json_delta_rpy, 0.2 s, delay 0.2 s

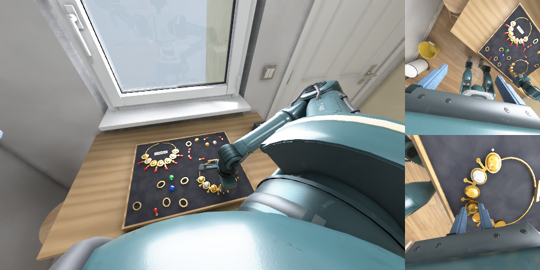R 243 -285 850, 1 0 -100, 88 -47 1, 27. L 389 150 1276, 0 0 -100, 0 -100 0, 110. Base. Head -39 44. Camera 93 -52 1404, 56 -46 -69, -63 -77 0

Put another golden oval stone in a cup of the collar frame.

{"right": {"position": {"x": 0.0, "y": -0.2, "z": -4.2}, "grip": 0.19}}
